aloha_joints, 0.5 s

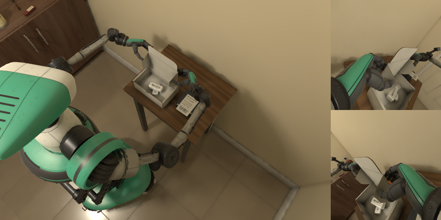R joints 43 26 -26 59 106 -63 -12, 591 -106 957, -26 86 -44, 94 34 10, 41, tips 15 19 124, 21 75 126, 4 74 125, -13 75 122, -27 77 109. L joints 44 27 -29 60 109 -62 -12, 589 99 960, -27 -86 -43, -93 34 -10, 40, tips 15 -19 125, 20 -75 126, 4 -74 125, -12 -75 122, -27 -77 109. Torso joints 309. Base. Camera 56 -476 1998, 31 26 -92, 64 -77 0
[0.761, 0.466, -0.502, 1.050, 1.902, -1.076, -0.201, 0.42, 0.015, -0.019, 0.125, 0.020, -0.075, 0.126, 0.004, -0.074, 0.125, -0.012, -0.075, 0.122, -0.027, -0.077, 0.109, 0.749, 0.447, -0.450, 1.036, 1.855, -1.099, -0.205, 0.42, 0.015, 0.019, 0.124, 0.021, 0.075, 0.126, 0.004, 0.074, 0.125, -0.013, 0.075, 0.122, -0.027, 0.077, 0.109, 0.309, 0.000, 0.000, 0.000]

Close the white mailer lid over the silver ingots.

[0.607, 0.493, -0.434, 1.216, 1.915, -0.993, -0.362, 0.40, 0.016, -0.020, 0.124, 0.021, -0.073, 0.125, 0.004, -0.073, 0.125, -0.013, -0.074, 0.122, -0.027, -0.077, 0.109, 0.592, 0.478, -0.383, 1.216, 1.872, -1.024, -0.350, 0.40, 0.016, 0.021, 0.124, 0.021, 0.075, 0.126, 0.005, 0.075, 0.125, -0.013, 0.075, 0.122, -0.027, 0.077, 0.109, 0.309, 0.000, 0.000, 0.000]
